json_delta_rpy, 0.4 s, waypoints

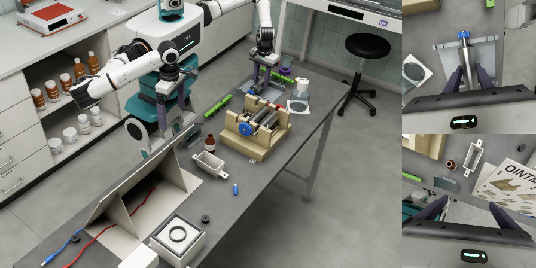R 320 -320 225, 0 0 -100, 18 -98 0, 128. L 374 280 51, 0 0 -100, -100 5 0, 43. Base. Camera 1046 -1166 1122, -43 61 -66, 82 58 0

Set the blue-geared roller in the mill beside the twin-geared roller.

{"right": {"position": {"x": -0.5, "y": -0.4, "z": 0.1}}, "left": {"position": {"x": 6.8, "y": -18.7, "z": 89.6}, "rotation": {"roll": 0.0, "pitch": -1.9, "yaw": 0.0}, "grip": 0.26}, "base": {"forward": -0.2, "left": 0.0, "turn_left": 0.0}}
